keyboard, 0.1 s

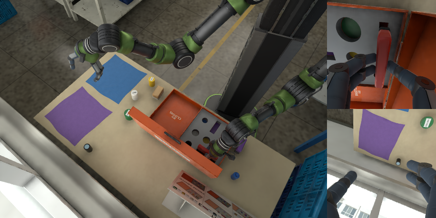R -316 756 562, -33 94 -9, 91 29 -29, 85, tips 0 -52 145, 12 51 146, -12 51 146. L 230 1065 316, -16 98 12, -61 0 -79, 13, tips 0 15 144, 12 -15 146, -12 -15 146. Base. Camera 1964, 1 89 46, 100 -1 0

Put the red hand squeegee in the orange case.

R> x1 L> f4 x13
